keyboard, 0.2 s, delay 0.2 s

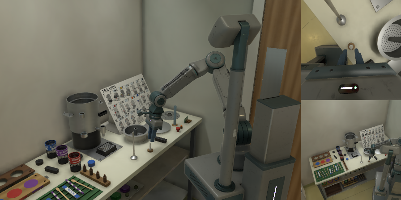R -2 764 1336, -16 98 -7, -41 0 91, 24. Base. Camera 842, 0 38 93, 100 1 0

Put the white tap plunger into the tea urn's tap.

> a2 f14 s1
